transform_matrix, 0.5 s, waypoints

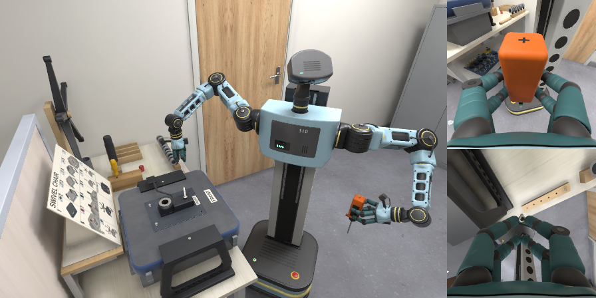R 163 -556 883, -3 5 -100, -91 -42 1, 7, tips 19 -11 131, 19 13 132, -19 6 131, -19 -8 131. L 110 307 815, -21 -89 -40, -97 23 0, 35, tips 18 27 130, 19 -24 130, -19 -25 130, -19 26 131. Base. Camera 1077 141 1635, -77 -37 -52, -43 90 -2
right matrix: 0.418 -0.908 -0.028 0.163 -0.907 -0.419 0.047 -0.556 -0.055 0.006 -0.998 0.883; gripper: 0.007; thumb: 0.019 -0.011 0.131; index: 0.019 0.013 0.132; middle: -0.019 0.006 0.131; ring: -0.019 -0.008 0.131
left matrix: -0.091 -0.974 -0.207 0.110 -0.386 0.226 -0.894 0.307 0.918 -0.001 -0.397 0.815; gripper: 0.035; thumb: 0.018 0.027 0.130; index: 0.019 -0.024 0.130; middle: -0.019 -0.025 0.130; ring: -0.019 0.026 0.131
base: 0.000 0.000 0.000

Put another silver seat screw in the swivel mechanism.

right matrix: 0.612 -0.790 -0.032 0.311 -0.789 -0.612 0.044 -0.407 -0.055 -0.002 -0.999 0.949; gripper: 0.000; thumb: 0.019 -0.009 0.131; index: 0.019 0.010 0.131; middle: -0.019 0.005 0.130; ring: -0.019 -0.007 0.130
left matrix: -0.089 -0.974 -0.207 0.111 -0.385 0.226 -0.895 0.308 0.918 0.000 -0.396 0.815; gripper: 0.020; thumb: 0.018 -0.001 0.119; index: 0.023 0.015 0.109; middle: -0.015 0.016 0.106; ring: -0.015 -0.013 0.112
